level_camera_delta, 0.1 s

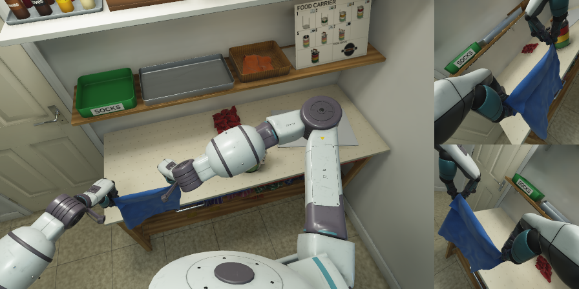R -203 914 472, -1 100 8, -65 -7 76, 0, tips 18 47 155, 27 59 153, 6 60 153. L -443 941 404, -3 100 8, -17 7 -98, 0, tips 22 -46 154, 32 -63 155, 6 -59 153. Base. Camera 2036, -2 81 58, 100 2 0

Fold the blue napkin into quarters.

R500500500500500500501t506534487i502485493m501493496 L500500500500496504500t503472489i497520491m501506497 B500500500
